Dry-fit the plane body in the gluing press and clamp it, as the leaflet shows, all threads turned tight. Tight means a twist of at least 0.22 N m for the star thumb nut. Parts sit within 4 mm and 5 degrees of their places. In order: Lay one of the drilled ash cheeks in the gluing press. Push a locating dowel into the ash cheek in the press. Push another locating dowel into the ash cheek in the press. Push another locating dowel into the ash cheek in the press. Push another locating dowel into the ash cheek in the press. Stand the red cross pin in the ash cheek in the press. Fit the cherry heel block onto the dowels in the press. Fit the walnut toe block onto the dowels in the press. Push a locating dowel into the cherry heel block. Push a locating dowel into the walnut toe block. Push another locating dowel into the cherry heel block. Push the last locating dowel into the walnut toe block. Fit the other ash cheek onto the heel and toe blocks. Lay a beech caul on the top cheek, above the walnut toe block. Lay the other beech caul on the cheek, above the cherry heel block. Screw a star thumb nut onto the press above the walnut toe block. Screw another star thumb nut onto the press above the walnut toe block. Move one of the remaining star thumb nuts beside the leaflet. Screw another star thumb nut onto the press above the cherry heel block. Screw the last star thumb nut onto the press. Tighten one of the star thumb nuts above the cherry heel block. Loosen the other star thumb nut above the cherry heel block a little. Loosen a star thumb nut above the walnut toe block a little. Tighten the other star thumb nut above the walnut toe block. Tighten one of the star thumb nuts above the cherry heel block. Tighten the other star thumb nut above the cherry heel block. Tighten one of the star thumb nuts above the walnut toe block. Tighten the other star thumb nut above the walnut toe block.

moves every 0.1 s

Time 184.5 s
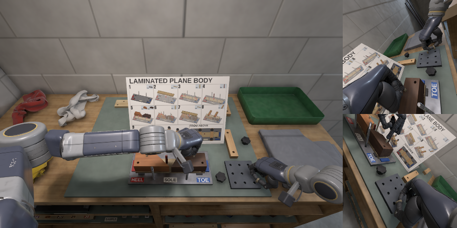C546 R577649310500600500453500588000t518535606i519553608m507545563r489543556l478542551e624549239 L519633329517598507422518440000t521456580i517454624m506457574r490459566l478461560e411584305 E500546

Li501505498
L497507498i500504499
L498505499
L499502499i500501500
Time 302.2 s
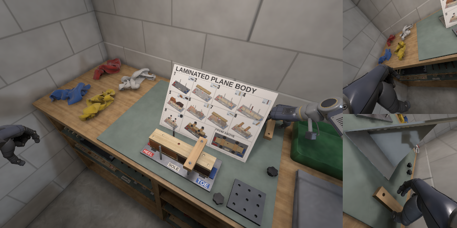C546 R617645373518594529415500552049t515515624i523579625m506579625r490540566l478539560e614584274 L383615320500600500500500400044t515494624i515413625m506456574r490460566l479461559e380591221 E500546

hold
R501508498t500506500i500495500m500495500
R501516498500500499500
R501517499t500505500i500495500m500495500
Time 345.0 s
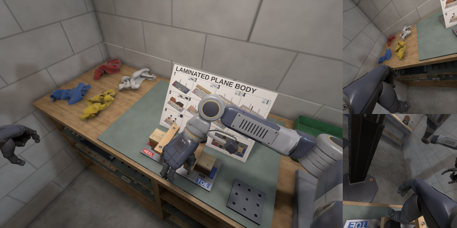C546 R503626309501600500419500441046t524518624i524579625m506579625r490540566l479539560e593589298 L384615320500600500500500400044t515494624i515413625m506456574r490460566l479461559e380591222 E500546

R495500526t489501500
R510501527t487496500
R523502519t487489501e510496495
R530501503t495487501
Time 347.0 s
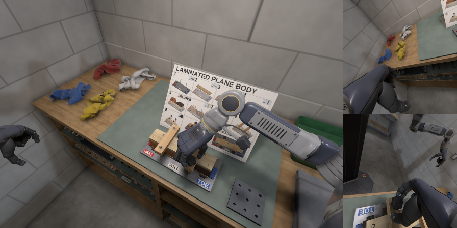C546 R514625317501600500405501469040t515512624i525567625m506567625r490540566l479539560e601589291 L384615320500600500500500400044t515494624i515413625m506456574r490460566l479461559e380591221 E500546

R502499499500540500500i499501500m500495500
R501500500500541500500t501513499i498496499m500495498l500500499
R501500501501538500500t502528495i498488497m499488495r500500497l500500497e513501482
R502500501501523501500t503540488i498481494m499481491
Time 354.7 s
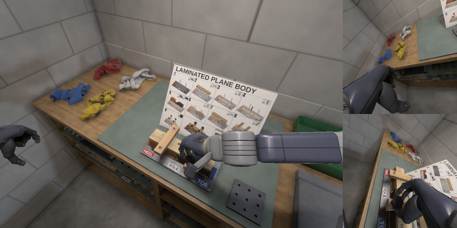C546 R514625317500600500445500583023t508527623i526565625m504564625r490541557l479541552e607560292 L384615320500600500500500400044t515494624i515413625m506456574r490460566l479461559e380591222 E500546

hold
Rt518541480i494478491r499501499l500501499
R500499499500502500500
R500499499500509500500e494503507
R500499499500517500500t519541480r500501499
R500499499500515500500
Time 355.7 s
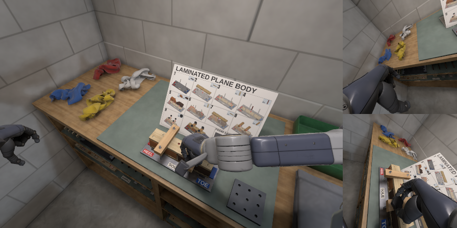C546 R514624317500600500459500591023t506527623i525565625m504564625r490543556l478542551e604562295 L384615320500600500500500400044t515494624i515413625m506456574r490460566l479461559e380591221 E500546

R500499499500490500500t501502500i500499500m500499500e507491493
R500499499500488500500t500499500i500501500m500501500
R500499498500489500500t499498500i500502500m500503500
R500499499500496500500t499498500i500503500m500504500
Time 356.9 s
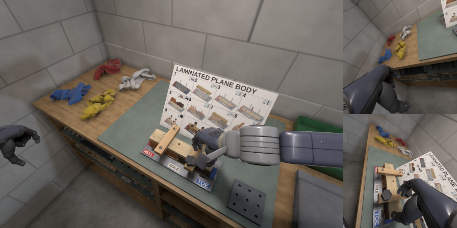C546 R526616317499600499461500592048t514515625i524578625m506578625r490542564l478540558e615554280 L384615320500600500500500400044t515494624i515413625m506456574r490460566l479461559e380591221 E500546

R551488497499501502500e530486426
R553488497r500499501e521485422
R553488497500500502500l501499501e511487423
R553488497499500502500r500499501e504495430
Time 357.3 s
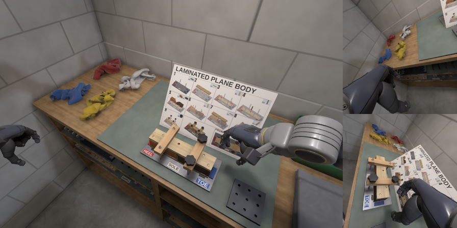C546 R548611316496600498461500592048t515515625i524578625m506578625r490540565l478539559e625548247 L383615320500600500500500400044t515494624i515413625m506456574r490460566l479461559e380591222 E500546

R553488497499501501500e499503440
R553488497499501501500e497511448
R553489496499500502500e494515458
R552488496e494515467
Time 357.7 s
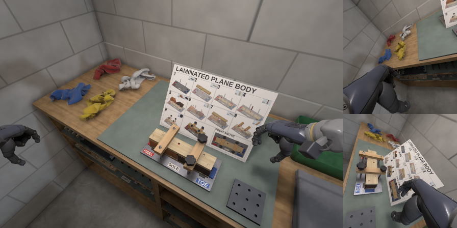C546 R571605315493600497463500593048t515515625i524578625m506578625r490540566l479539560e623552224 L384615320500600500500500400044t515494624i515413625m506456574r490460566l479461559e380591222 E500546

R552488496499500501500e495513475
R552488497499501501500e496513483
R553489497499501501500e499520491
R552488497499500501500e500519497
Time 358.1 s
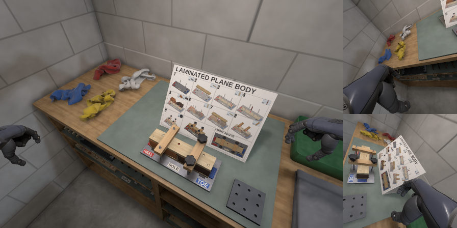C546 R594601314491600497464500593048t515515625i524578625m506578625r490540566l479539560e621560216 L383615320500600500500500400044t515494624i515413625m506456574r490460566l479461559e380591222 E500546

R552488496499500502500e501509501
R552488496e502501504
R552487497499501501500e503498509
R552488497499501501500e505495512
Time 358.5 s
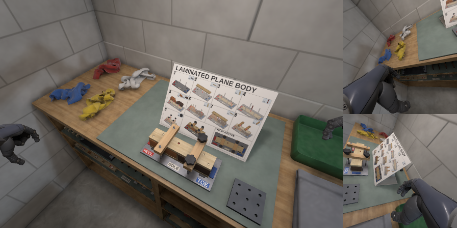C546 R617595312488599496464500593048t515515625i524578625m506578625r490540566l479539560e622562218 L384614320500600500500500400044t515494624i515413625m506456574r490460566l479461559e380591222 E500546

R552489497499501501500e506495515
R552489496499501501500e505493519 Le500501499
R551487497e505489521
R548488497500501501500e506489526
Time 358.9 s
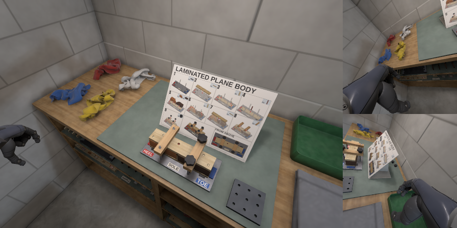C546 R637591311486599495465500594048t515515625i524578625m506578625r490540566l479539560e624559226 L383615320500600500500500400044t515494624i515413625m506456574r490460566l479461559e380591222 E500546

R543490497e505491527
R534492497499500501500e503490526
R525493497
R513496498
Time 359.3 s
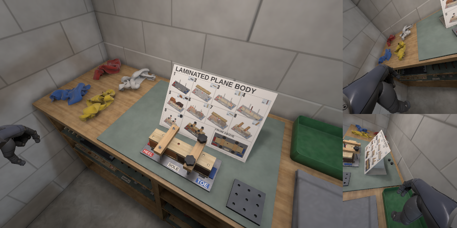C546 R655587311483598494465500594048t515515625i524578625m506578625r490540566l479539560e625555236 L383615320500600500500500400044t515494624i515413625m506456574r490460566l479461559e380591222 E500546

hold
hold
R499499498500501500500
hold
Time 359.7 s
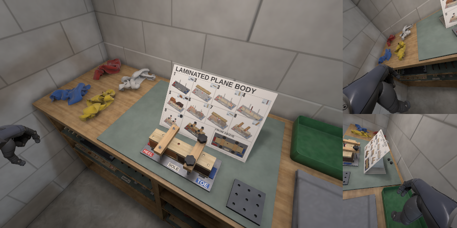C546 R656587310484598494466500594048t515515625i524578625m506578625r490540566l479539560e625555237 L383615320500600500500500400044t515494624i515413625m506456574r490460566l479461559e380591222 E500546

Rt500499500i499502501m500499500
Rt500494501i498509502m499491497
Rt500484501i495518501m499474480
Rt501478499i494522498m499469461
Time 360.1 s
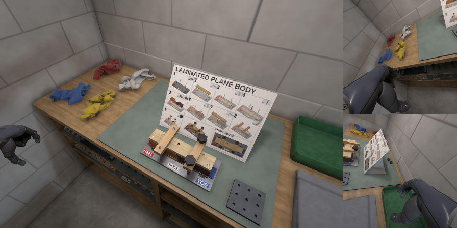C546 R656587310483598494466500594054t514508626i522589627m506565618r490540566l479539560e625555237 L383615320500600500500500400044t515494624i515413625m506456574r490460566l479461559e380591222 E500546

R500499499t501480497i494517496m500479457
Ri498509497m500492473
Ri498503499m501497491
Rm501500496
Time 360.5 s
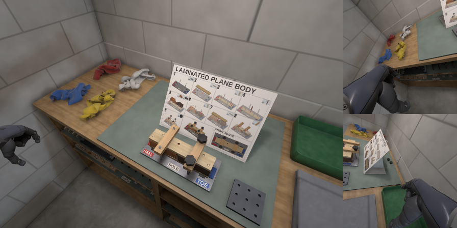C546 R656587311483598494466500594070t515488623i517604625m505543577r490540566l479539560e625555237 L383615320500600500500500400044t515494624i515413625m506456574r490460566l479461559e380591222 E500546

hold
Rm500501498
B499499503
B496496513
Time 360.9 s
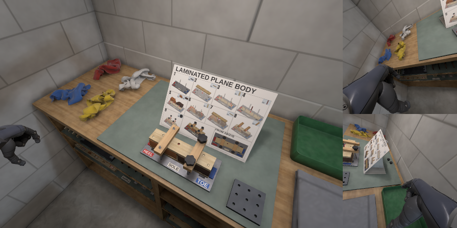C546 R656586310483598494466500594072t515488623i516606624m506544574r490540566l479539560e625555237 L383615320500600500500500400044t515494624i515413625m506456574r490460566l479461559e380591222 E500546

B491492526
B487487540
B483483551
B481480560
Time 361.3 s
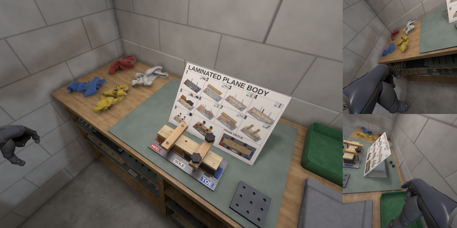C546 R656586310484598494466500594072t515488623i516606624m506544574r490540566l479539560e626555236 L384615320500600499500499400044t515494624i515413625m506456574r490460566l479461559e380591221 E500546

B479478567
B478476572
B477475575
B477476574
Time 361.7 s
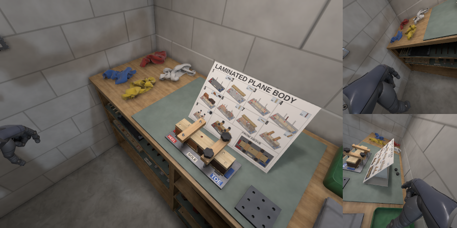C546 R656586311483598494466500594072t515488623i516606624m506544574r490540566l479539560e626555240 L383615320500600500500500400044t515494624i515413625m506456574r490460566l479461559e381591217 E500546

B478477570
B480479563
B483482554
B486486544
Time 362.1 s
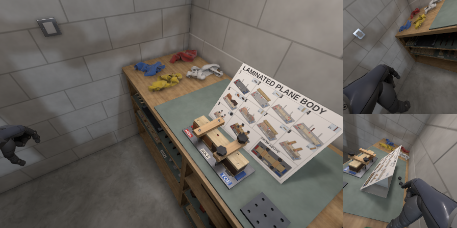C546 R656587311483598494466500594072t515488623i516606624m506544574r490540566l479539560e625555238 L383615320500600500500500400044t515494624i515413625m506456574r490460566l479461559e380591222 E500546

B490490532
B494495519
hold
hold
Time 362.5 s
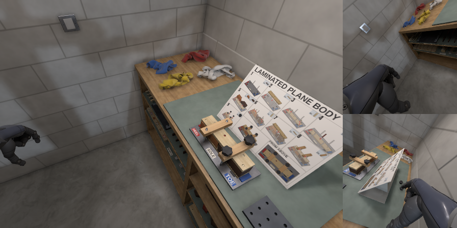C546 R656587311483598494466500594072t515488623i516606624m506544574r490540566l479539560e625555238 L383615320500600500500500400044t515494624i515413625m506456574r490460566l479461559e379591222 E500546

hold
hold
R500500498
hold
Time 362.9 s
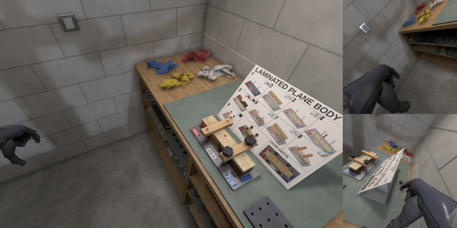C546 R656587310483598494466500594072t515488623i516606624m506544574r490540566l479539560e625555237 L383615320500600500500500400044t515494624i515413625m506456574r490460566l479461559e380591222 E500546

hold
hold
hold
R499500499 L499501499
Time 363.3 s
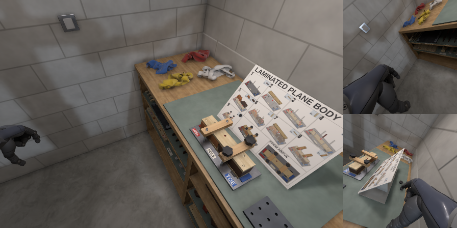C546 R656587311483598494466500594072t515488623i516606624m506544574r490540566l479539560e625555237 L383615320500600500500500400044t515494624i515413625m506456574r490460566l479461559e380591222 E500546

R500503498e500504500 L500504499e500504500
R500509498e500510500 L500509498e500510500
R500515499e500516500 L500515499e500516500
R499519499e500519500 L499520499e500519500
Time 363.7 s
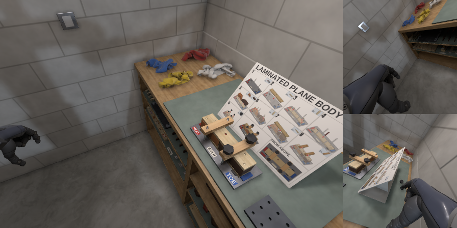C546 R656587310483598494466500594072t515488623i516606624m506544574r490540566l479539560e625555237 L383615320500600500500500400044t515494624i515413625m506456574r490460566l479461559e380591222 E500546

R499524499e500523499 L499524499e501523500
R499525499e500524499 L499525499e502524499
R500520499e500521500 L500521499e501521500
R500517498e500518500 L499518498e500519500
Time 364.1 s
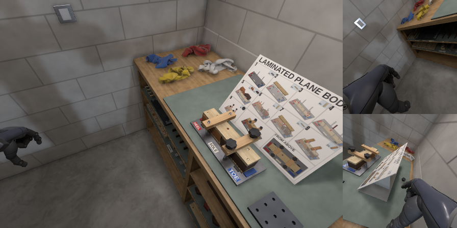C546 R656589310483598494466500594072t515488623i516606624m506544574r490540566l479539560e625556237 L384617320500600500500500400044t515494624i515413625m506456574r490460566l479461559e380592221 E500546

R499518499e500519500 L499519499e500519500
R499518499e500519500 L499519499e500519500
R500517499e500519500 L500518499e499518500
R500519499e500520500 L500518499e499519500
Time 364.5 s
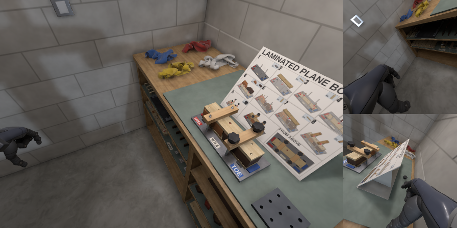C546 R656588310483598494466500594072t515488623i516606624m506544574r490540566l479539560e625556237 L383617320500600500500500400044t515494624i515413625m506456574r490460566l479461559e380592221 E500546

R499520499e500520500 L500520499e500521500
R499520499e500521500 L499521499e500521500
R500519499e500521500 L499520499e500521500
R500519499e500520500 L499519499e500520500
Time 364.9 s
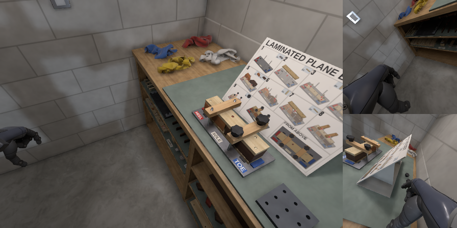C546 R656588310483598494466500594072t515488623i516606624m506544574r490540566l479539560e625556237 L383617320500600500500500400044t515494624i515413625m506456574r490460566l479461559e380592221 E500546

R499519499e500519500 L500519499e500519500
R499518499e500518500 L500518499e499518500
R500518499e500519500 L500519499e499519500
R500519499e500521500 L499520499e500521500
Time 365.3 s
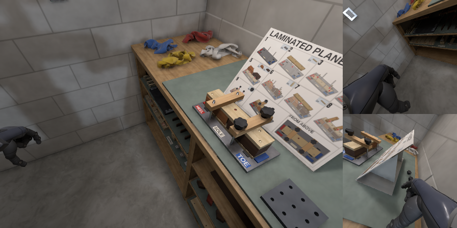C546 R656588310483598494466500594072t515488623i516606624m506544574r490540566l479539560e625556237 L383616320500600500500500400044t515494624i515413625m506456574r490460566l479461559e380592221 E500546

R499519499e500521500 L499519499e500521501
R499515499e500518501 L500515499e498518501
R500509499e500512501 L500510499e498512501
hold
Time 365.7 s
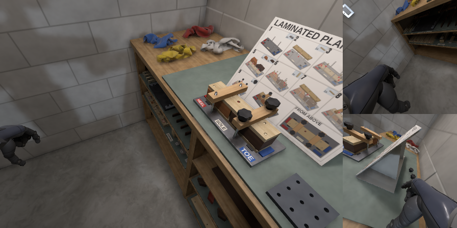C546 R656587310483598494466500594072t515488623i516606624m506544574r490540566l479539560e625555237 L383615320500600500500500400044t515494624i515413625m506456574r490460566l479461559e380592222 E500546

hold
hold
hold
hold
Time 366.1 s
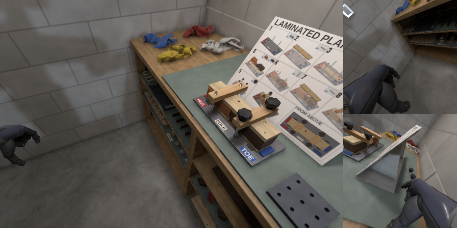C546 R656587310483598494466500594072t515488623i516606624m506544574r490540566l479539560e625555237 L383615320500600500500500400044t515494624i515413625m506456574r490460566l479461559e380591222 E500546

R499502509501505503500t500509501i500496501 L503493500
R499504520502511506500t500517502i500488502 L506483500
R499507532502517510500t500516501i500486501 L510473501
R499508541503522513500t499513500i499487500 L513465501
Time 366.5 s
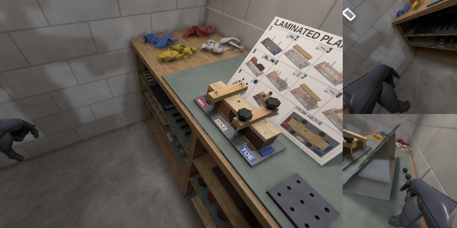C546 R655589322472596501485495599049t515504625i516592625m506544574r490540566l479539560e626558241 L387606321500600500500500400044t515494624i515413625m506456574r490460566l479461559e378588224 E500546

R499510548503526514500t499511500i499489500e500512515 L515460501e488474512
R499510550504527515500t500506500i500494500e500511513 L515457500e488469512
R498510549504527515500t500504500i500495500 L516456500e489469513
R498510549504528515500t500503500i500497500 L516456501e491469516
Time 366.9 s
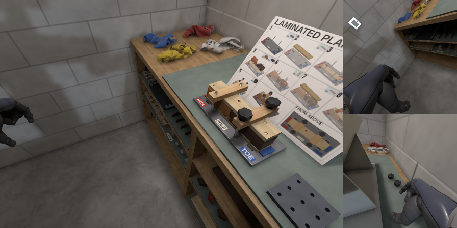C546 R654593344455587520527492596036t515513624i515583625m506544574r490540566l479539560e625562248 L394587321500600500500500400044t515494624i515413625m506456574r490460566l479461559e373575229 E500546

R497511549504528515500t501517498i501483499m500500498r500501498l500501498 L515456501e493469517
R496510548504526514500t501505500i501493500m500499500r500501500l500501500 L515457501e495468517
R497509542503523513500t500496500i500503500m500500501r500500501 L514461501
R497507535503520511500l500500501 L512467501
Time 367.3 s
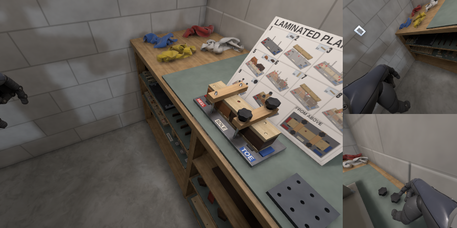C546 R653597365448575542561497579029t515517624i515578625m506543574r490540566l479540560e624567254 L400570322500600500500500400044t515494624i515413625m506456574r490460566l479461559e370562236 E500546

R498505525502515507500 L509474500
R498503516502510504500i500501500 L507480500
R499501507501505502500 L503489499
hold
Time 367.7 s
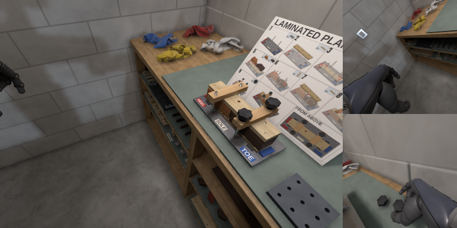C546 R652599371450571549570500571033t515514624i515580625m506544575r490540566l478539560e624568258 L403562322500600500500500400044t515494624i515413625m506456574r490460566l479461559e370555240 E500546

L499500499501500500500
Le500499497
hold
hold
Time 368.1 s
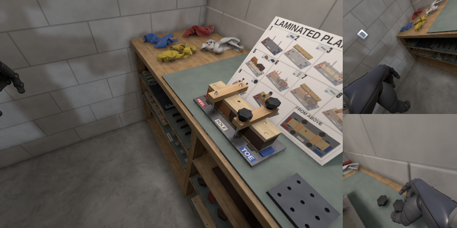C546 R652599371450571549570500571033t515514624i515580625m506544575r490540566l478539560e624568258 L403563322500600500500500400044t515494624i515413625m506456574r490460566l479461559e371555239 E500546

hold
hold
L499500499
R499498499 L498500499
hold
R499499499
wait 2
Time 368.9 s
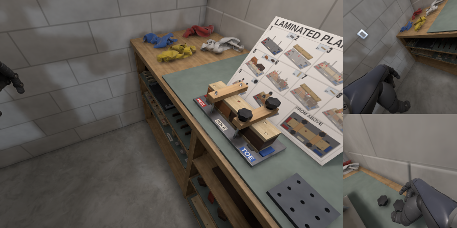C546 R652598371450571549570500571033t515514624i515580625m506544575r490540566l478539560e624568258 L403563322500600500500500400044t515494624i515413625m506456574r490460566l479461559e371555239 E500546

R500506499t500505500i500495500
R500512499501499501500
R499513499t500505500i500495500
R499511499t500504500i500495500 L500500499
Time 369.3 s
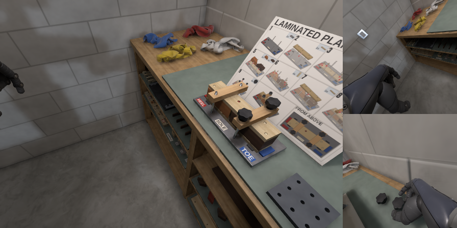C546 R652602371449570549569500572027t515518624i515576625m506544575r490540566l478539560e623571258 L403563322500600500500500400044t515494624i515413625m506456574r490460566l479461559e371555239 E500546

Rt500504500i500495500
R500501499t500504500i500495500
Rt500504500i500495500
Rt500504500i500495500
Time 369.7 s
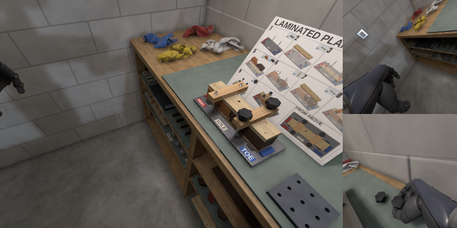C546 R652604371449570549569500572020t515522624i515571626m506544575r490540566l478539560e623572258 L403563322500600500500500400044t515494624i515413625m506456574r490460566l479461559e371555239 E500546

Rt500501500i500498500
Rt500508498i500492498m500500498r500500499l501500499
R499497499t501515496i502485495m500500497r500500497l501500497
R499495499t502520495i503481494m500500497
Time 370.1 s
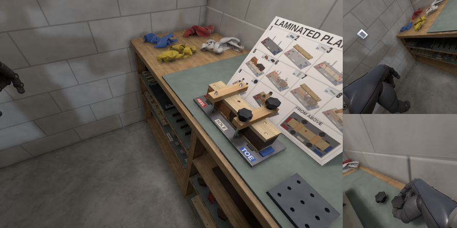C546 R652604371449570549569500572017t515524624i515568625m506544573r490540565l479539558e623572258 L403563322500600500500500400044t515494624i515413625m506456574r490460566l479461559e371555239 E500546

R500491499m500500497r500500497l500500497
R500489499t502520495i502482495m500500497r500500497e501491500
R499492499m500500497r500500497l501500498
R499496499m500500497r500500497l501501498
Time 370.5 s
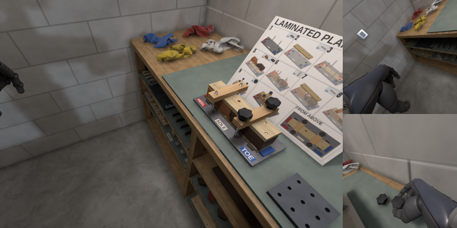C546 R652600371449570549570500572017t515524624i516568625m506544569r490540561l479540555e624569258 L403562322500600500500500400044t515494624i515413625m506456574r490460566l479461559e371555239 E500546

hold
R500499499i502481494m500500497r500501497l500500498
hold
R498496495500498500500m500500497l500500498
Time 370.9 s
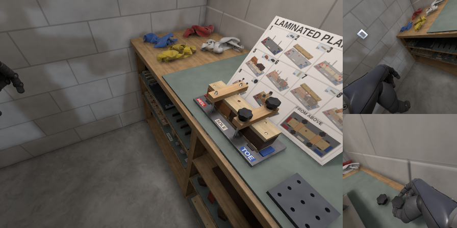C546 R652600371449570549569500572017t516524624i515568625m506544565r490541558l479540553e623569258 L403562322500600500500500400044t515494624i515413625m506456574r490460566l479461559e371555239 E500546

R497494488500496500500
R496494479500493500500m500501498r499501499l500501499
R493496471501490500500
R491497463501486500500
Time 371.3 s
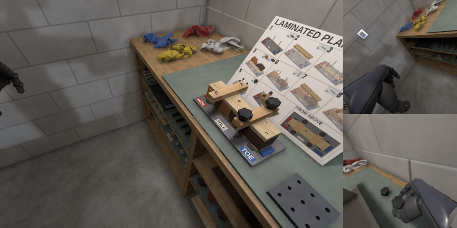C546 R649598361443570543560499580017t516524624i515568625m506545563r490542557l478541551e624570252 L403562322500600500500500400044t515494624i515413625m506456574r490460566l479461559e371555239 E500546

R490497456501484500500t500520495r500501499l500501499e502505475
R489496452501482501500e501503476
R488496451501481501500e500504479
R488496451501481501500e498504479
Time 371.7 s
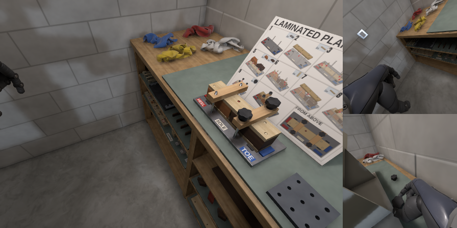C546 R644597340434569528537498593017t515524624i515568625m506545563r490542556l478542551e625572241 L403563322500600500500500400044t515494624i515413625m506456574r490460566l479461559e371555239 E500546

R488497451500482501500
R488496452500482501500
R487496453501482501500
R489497458501483500500e499498488
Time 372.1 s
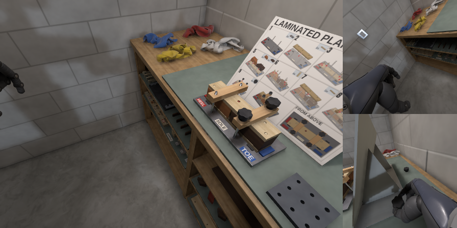C546 R639596319428569511512497599017t514524624i515568625m506545563r490542556l478542551e624574232 L403563322500600500500500400044t515494624i515413625m506456574r490460566l479461559e371555239 E500546

R491498464500486500500e499497490
R493500473500490501500e499499493
R495503481500492501500
R497508489
